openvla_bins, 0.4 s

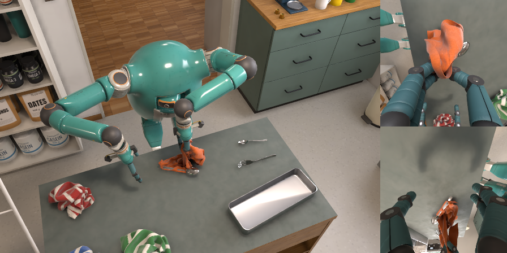R -222 166 1392, 25 56 79, -28 -74 61, 110, tips 0 -64 146, 12 63 147, -12 62 147. L -24 86 1398, 0 64 76, 32 72 -61, 0, tips 0 7 144, 12 -2 146, -12 -2 147. Base. Camera 2101, -1 -66 -76

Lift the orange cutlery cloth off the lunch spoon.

128 128 128 128 128 128 224 128 128 128 128 128 128 128 128 128 128 127 127 128 128 128 0 128 128 128 128 128 128 128 128 128 128 128 128
